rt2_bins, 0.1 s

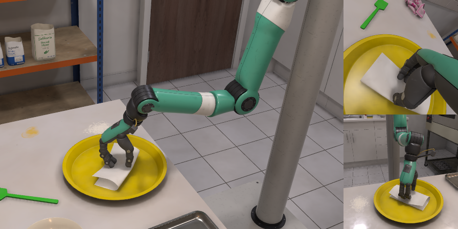R 587 -66 46, -16 17 -97, 68 -70 -23, 39, tips 22 28 153, 30 87 155, 6 88 154. Camera 1136 1103 1109, -45 -70 -55, -87 48 8

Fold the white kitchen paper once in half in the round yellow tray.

0 127 129 124 118 118 128 187 128 132 127 128 125 127 128 127 128
